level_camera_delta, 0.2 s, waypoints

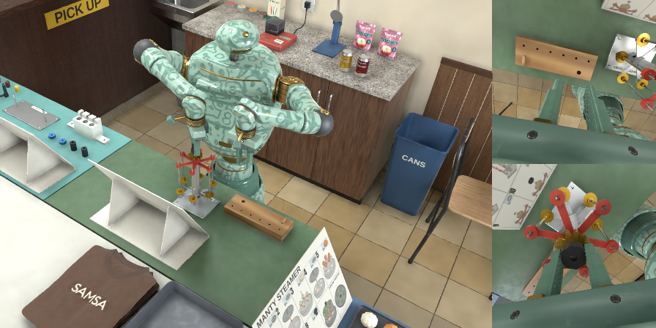R -118 1084 1392, 0 100 2, -30 -2 95, 29. L 57 1062 1303, 1 100 -1, -84 2 54, 28. Base. Camera 1356, 4 63 77, 100 -6 0

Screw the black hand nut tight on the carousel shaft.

R499500500500500501472 L500500500 B500500500
